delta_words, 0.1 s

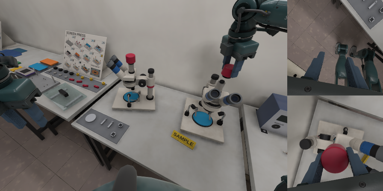R 336 235 422, 22 97 5, 9 3 -100, 47. L -295 262 194, 1 100 0, 100 -1 9, 44. Base. Camera 1303, 0 65 76, 100 0 0

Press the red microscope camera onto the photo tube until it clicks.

R left 11 down 3 near 5 cw 2 close 10 L right 0 B500500500
